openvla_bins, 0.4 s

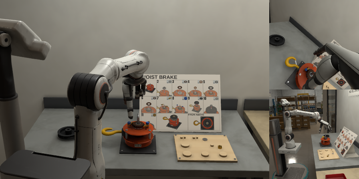R -24 82 1547, 1 93 36, -9 -36 93, 136, tips 22 -15 175, 33 144 178, 9 148 178, -14 57 94, -30 55 85. Base. Camera 1648, 0 -93 -36

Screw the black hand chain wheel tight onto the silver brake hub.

124 114 124 128 128 128 250 128 133 129 128 125 129 128 126 128 128 128 128 128 128 128 128 128 128
